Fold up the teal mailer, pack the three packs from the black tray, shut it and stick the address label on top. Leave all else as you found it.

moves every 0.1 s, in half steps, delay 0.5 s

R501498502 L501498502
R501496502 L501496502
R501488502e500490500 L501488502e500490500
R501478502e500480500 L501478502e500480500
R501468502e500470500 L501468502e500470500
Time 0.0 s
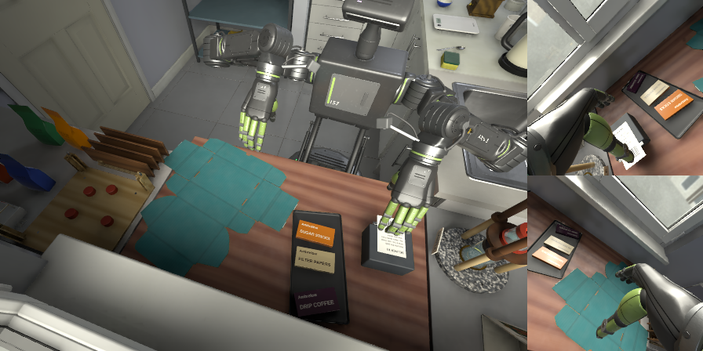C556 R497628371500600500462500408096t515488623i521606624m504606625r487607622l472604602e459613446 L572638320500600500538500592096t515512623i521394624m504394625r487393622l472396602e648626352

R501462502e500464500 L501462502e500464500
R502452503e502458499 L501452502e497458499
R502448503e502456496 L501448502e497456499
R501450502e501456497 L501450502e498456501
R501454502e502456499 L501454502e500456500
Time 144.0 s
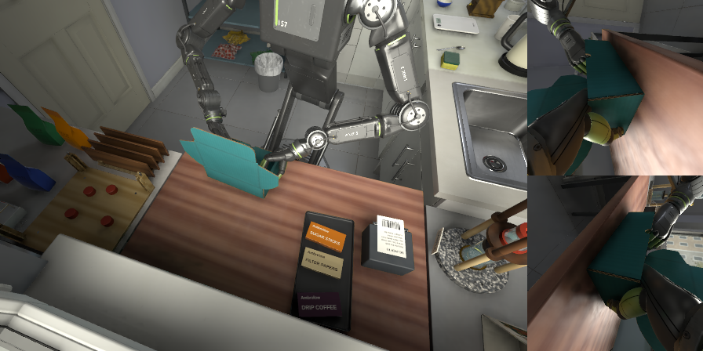C556 R451689393459565436587507451004t515536624i521555624m505555624r488555621l472557609e423632501 L500688369469567433592503460012t513469625i521443624m504442625r487442621l472443610e609638398

hold
hold
hold
Rt503531486m500494497
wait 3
Rt503531485i500490496
L502520499492502502500t504480494i500505499m500503499r500502499
L504516500490502499500t506467486i499512495m500506497r501503499
Ri499491496 L506510499489502497500t507460480i499515493m500508496r501504499
L508506498490502499500
L506502499491502501500t507462480i499514494m500507497r500503499l501503499
L506500499t506463481i499515493
L503500498493504504500t506464481i500516493r500504498
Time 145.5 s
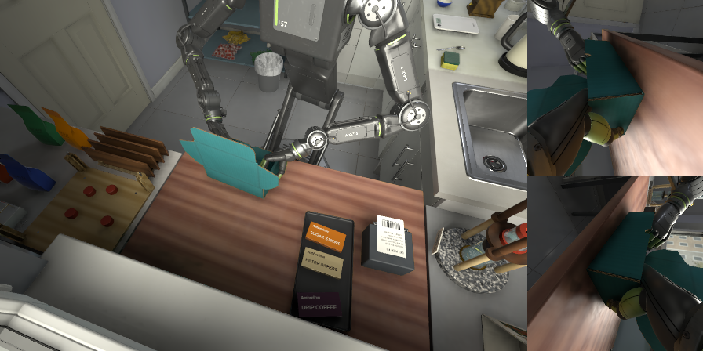C556 R451689393459565436587507451004t515536624i522555624m505555623r488555621l472557609e423632502 L500688369469567433592502460007t513467624i521445623m504444624r487443621l472443610e609638397

L503498498l500501500
hold
L501496497
hold
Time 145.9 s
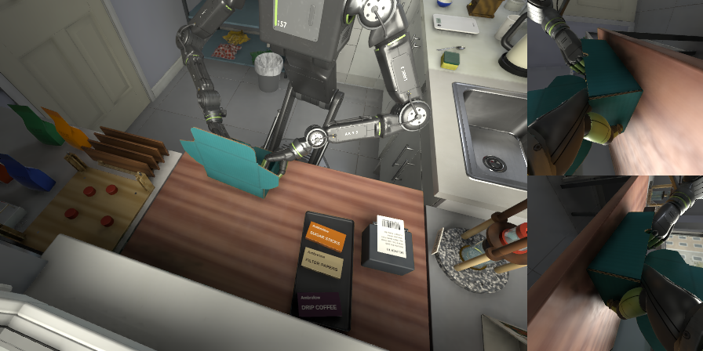C556 R451689393459565436587507451003t515536624i522555624m505555624r488555621l472557609e423633502 L501688368472567431592498461003t514464624i518445623m504445624r488444621l473445609e609638397

hold
hold
L502496499t504467483i501514494r500503499l499500500
Lt503473488i501510496m501505498r500502500
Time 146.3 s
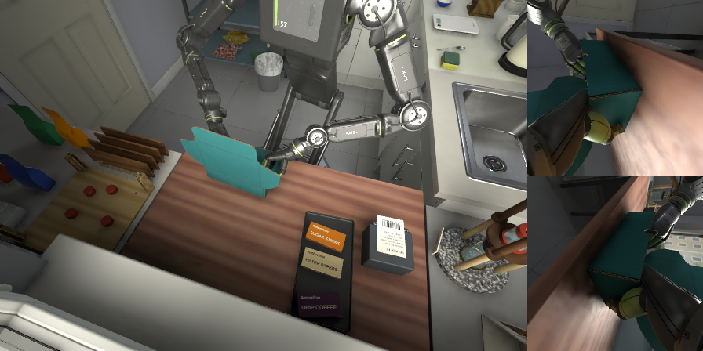C556 R452689393459564435587507451003t515537624i522555624m505555624r488555621l472557609e423633502 L501687368472566430592497460003t514464624i519445624m504445624r488445621l473445609e610637398

L500500500t501477491i500508497r500501500l499499500
L500506500t500481493i498506498m500503499
L501510502t499483494l501500500
L503512501t499484494i499505498m500502499
L503512501t499485494i500504498
Lt499485495i500503499
L503512501t499486496m500501500
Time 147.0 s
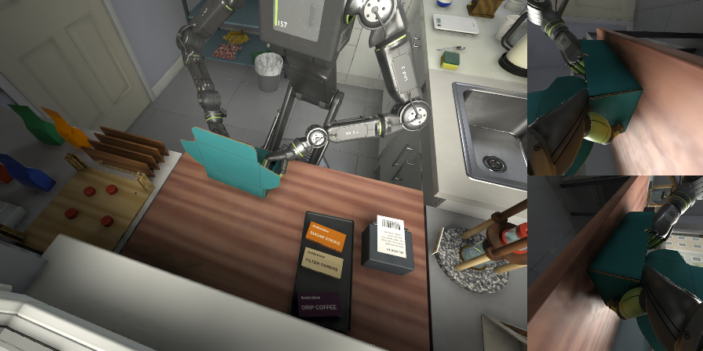C556 R452689393459565436587507451004t515537624i522555624m505556624r488555621l472557609e423633502 L501687368471565430592498460004t515465624i521445624m505445624r487445621l472444609e610638398

hold
Lt499487496i500502499
L503516501
L503520501
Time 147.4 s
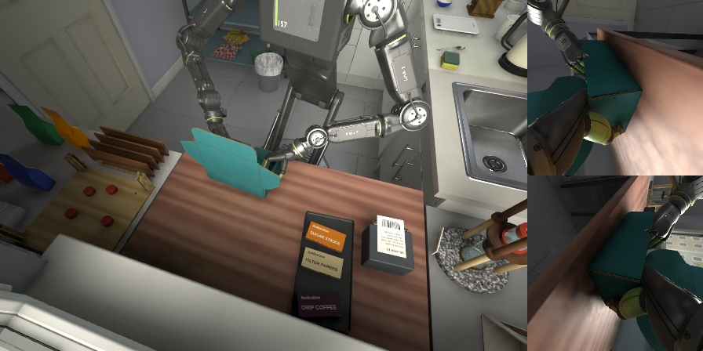C556 R452689393459565436587507451004t515537624i522555624m505556624r488555621l472557609e423633501 L501688368471566431592498460005t514466624i520445624m504445624r487445621l473444609e610638398

L503520501
Lt503486496i500501500m500500499
L504520500
hold
R501508502 L503518501m500501500
R503496501498500501500 L503504501497502502500
R505486493 L501490497498502501500
R511484468497500499500t504530486i499489495m500493496 L504486475t502488496r500501500
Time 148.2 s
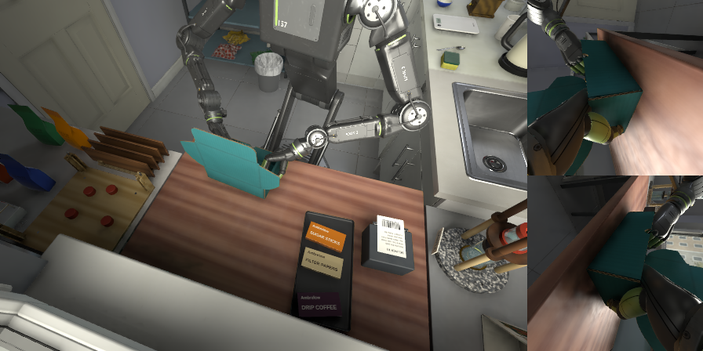C556 R452689393459565436587507451004t515537624i522555624m505556624r488555621l472557609e423633501 L501688368471567431592498460006t514466625i520445624m504444624r488445621l473445609e609637397

R518490448497502499500 L509488453498502504500i500503499
R523496436 L514494441499504503500
R523498433 L515496435
R523498433500504500500 L514498434
R523498436 L514498434501502502500
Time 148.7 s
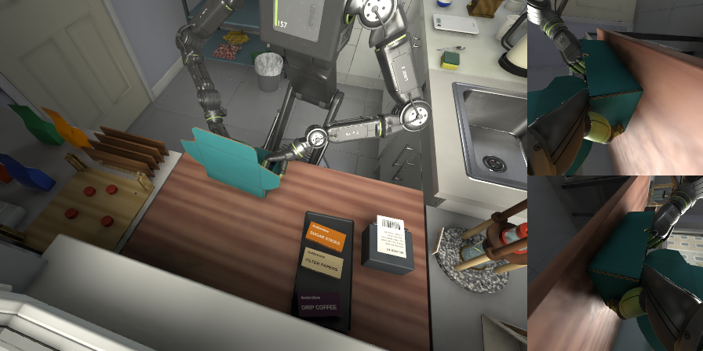C556 R451687391459565437587508451004t515537624i522555624m505556624r488555621l472557609e423633499 L501687367472567431592497460006t515465625i521444624m504444624r487445621l473444609e610635395

R523496436499504498500 L514496434501504502500
R520498439 L514498436
R515506459 L509506455
R509514481 L504514479
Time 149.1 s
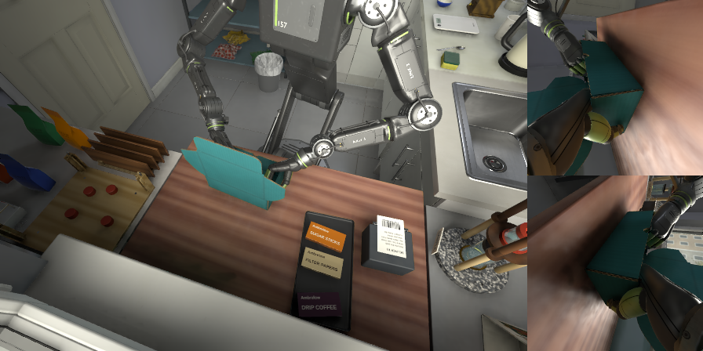C556 R455687377458565436587508450003t516537624i522555623m505556623r488555621l472557609e427636486 L505686353471567431591498459006t514465625i521445624m504444624r487445621l473445609e610627387

R504510495 L500510496t501488496
Lr500502499
hold
hold
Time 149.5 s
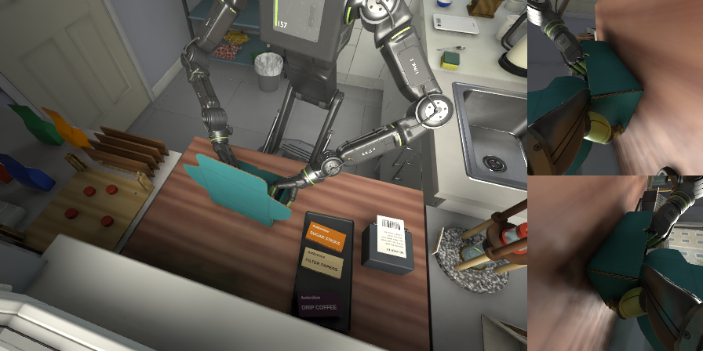C556 R459687364457565437586507449003t516537624i522555623m505556623r488555621l472557609e433637474 L508686338469566432591498458006t514465624i521445624m504444624r487445621l473445609e608618379

R504496502t501516494i499495498m500497498r500497499 L501502502498502501500t500494498i500501500m500501500r500501500
R504488502t500501500i500500501m500500501r500500501 L501496502t500499500i500499500m500500501r500500501
R504472502503500494500t500498500i500502500m500502500r500502500l500502500 L501494502t500502500i500498500m500498500r500498500l500498500
R503458505511498487500t500496500i501504500m500504500r500504500l500505500 L499488503t500504500i500496500m500495500r500495500l500495500
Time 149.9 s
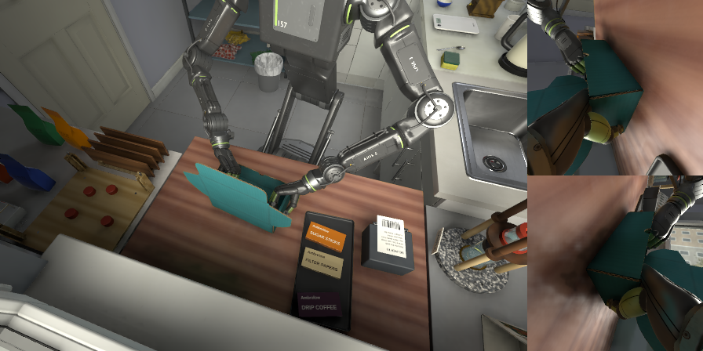C556 R460689363457565438586507449003t516537624i522555623m505555623r488555621l472557609e433637473 L508687336470567432591498458006t514465624i521445624m504444624r487445621l473444609e607617378

R502444511517498481500t500490499i500512500m500510500r499514500l500510500 L500472507506500499500t500510500i500489501m500489500r501492499l500487500
R503436512521498476500t500477499i500522501m500525501r500528499l500522500 L501458509516500495500t501521500i500477501m500480501r500481500l500477500
R502434511521496476500t500473498i500530500m500524501r501521500l499521501 L503442510522498494500t501525500i500473501m500476501r500475501l498475501e495420464
R504440507519496477500t500481499i498526499m500515501r501513499l500514500 L504434511526498494500i500480500r500481501l499479499e491410466
